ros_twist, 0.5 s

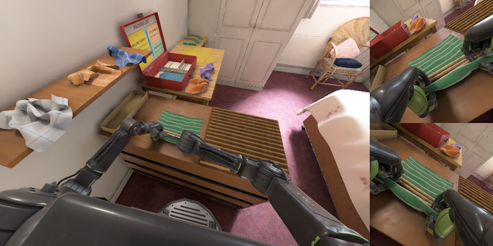R 436 103 717, -2 18 -98, 100 -5 -3, 2, tips 19 34 107, 19 57 108, 6 45 63, -10 43 56, -22 42 51. L 457 242 715, -4 -16 -99, -99 16 1, 1, tips 17 -34 107, 19 -56 108, 7 -45 63, -10 -42 57, -21 -41 52. Base. Head 12 50. Camera 97 18 1314, 63 13 -77, 21 -98 0

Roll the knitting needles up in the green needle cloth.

right_twist: {linear: {x: 0.047, y: -0.005, z: 0.001}, angular: {x: 0.01, y: 0.10, z: 0.00}}
right_gripper: {position: 0.000}
right_thumb: {thumb_x: 0.000, thumb_y: 0.000, thumb_z: 0.000}
right_index: {index_x: 0.000, index_y: 0.000, index_z: 0.000}
right_middle: {middle_x: 0.000, middle_y: 0.000, middle_z: 0.000}
right_ring: {ring_x: 0.000, ring_y: 0.000, ring_z: 0.000}
right_little: {little_x: 0.000, little_y: 0.000, little_z: 0.000}
left_twist: {linear: {x: 0.047, y: -0.005, z: 0.003}, angular: {x: 0.03, y: 0.13, z: 0.01}}
left_gripper: {position: 0.000}
left_thumb: {thumb_x: 0.000, thumb_y: 0.000, thumb_z: 0.000}
left_index: {index_x: 0.000, index_y: 0.000, index_z: 0.000}
left_middle: {middle_x: 0.000, middle_y: 0.000, middle_z: 0.000}
left_ring: {ring_x: -0.001, ring_y: -0.002, ring_z: -0.002}
left_little: {little_x: 0.000, little_y: -0.002, little_z: -0.002}
cmd_vel: {linear: {x: 0.000, y: 0.000}, angular: {z: 0.000}}
head: {pan: 0.00, tilt: 0.00}
